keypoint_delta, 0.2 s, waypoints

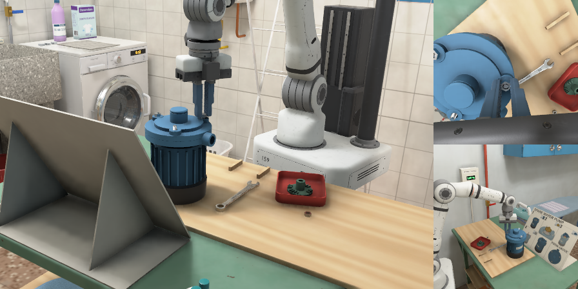R -21 293 991, 0 100 0, 89 0 46, 12. Base. Camera 493, 1 35 94, 100 -3 0

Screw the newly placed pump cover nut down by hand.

R500500500509500516492500484
